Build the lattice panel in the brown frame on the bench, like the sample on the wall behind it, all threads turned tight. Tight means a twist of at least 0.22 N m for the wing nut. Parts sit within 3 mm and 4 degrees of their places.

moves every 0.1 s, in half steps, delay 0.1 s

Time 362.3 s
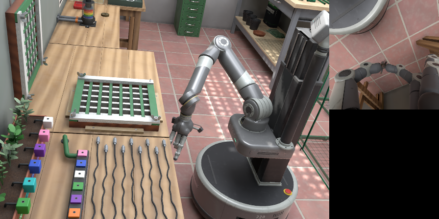C532 R557785615497600497458496409009t500481657i530615665m500513660r470608669e597677698

R501478497499498498500e508494499
hold
hold
hold
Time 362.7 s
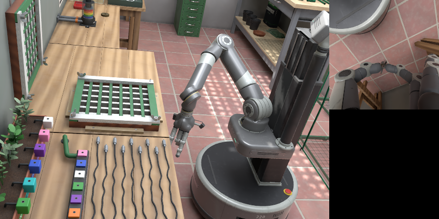C532 R557781615498600497460496409009t500481657i530615665m500513660r470608669e600674698

hold
R500496500
R500490500e500490500
R500484500e497482499
R500478500e497478499
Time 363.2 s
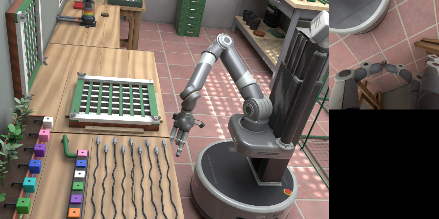C532 R557780615498600496459496409009t500481657i530615665m500513660r470608669e600673698

R500474500e497472499
R500466500e499466498
R500460500e500462500
R500454500t500502500m500496498e502458499
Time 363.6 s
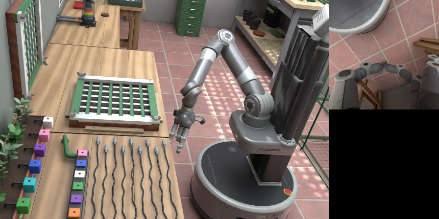C532 R557774615498600496460496409009t500481657i530615665m500513660r470608669e600667698

R500450500e504454499
R500452500e504454499
R500456500e500458500
R500456500e500458500
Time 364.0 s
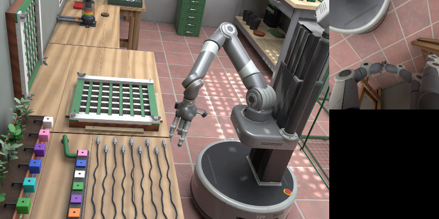C532 R557763615498600496460496409009t500481658i530615665m500513660r470608669e601657698

R500458500e499458498
R500460500e499460498
R500464500e497462499
R500462500e498460501
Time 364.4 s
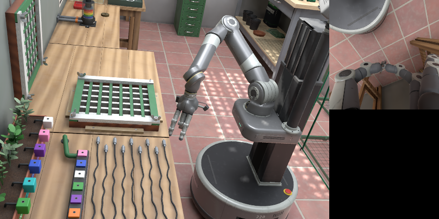C532 R557753614498600496459496409009t500481658i530615665m500513660r470608669e601648698

R500458500e500458500
R500456500e502458499
R500460500e500460500
R501462502e498460501
